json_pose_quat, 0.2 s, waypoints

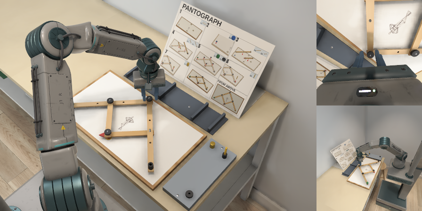R 553 168 869, 0 0 -100, -73 69 0, 34. Camera -96 -452 1853, 49 44 -76, 65 -76 -2
{"arm": {"position": [0.553, 0.168, 0.869], "rotation": [0.002, -0.396, 0.918, -0.001], "gripper": 0.034}}

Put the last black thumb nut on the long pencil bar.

{"arm": {"position": [0.528, 0.127, 0.879], "rotation": [0.002, -0.499, 0.866, -0.001]}}
